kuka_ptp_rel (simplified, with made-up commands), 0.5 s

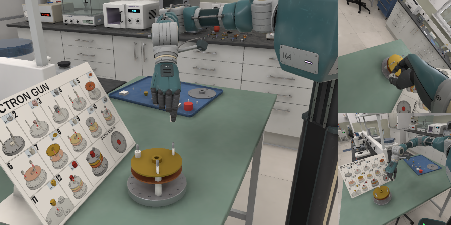R joints 78 59 -82 122 85 -54 -3, 448 -73 160, -1 1 -100, 42 91 0, 3, tips 16 33 124, 16 58 126, 6 45 63, -10 43 55, -22 42 51. Torso joints 750. Base. Camera 805 635 523, -40 -82 -41, -90 44 -1

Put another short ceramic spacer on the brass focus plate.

PTP_REL {A1 -0.58, A2 -12.60, A3 -0.80, A4 -6.97, A5 -7.81, A6 -0.72, A7 9.35}
GRIP(0.0)
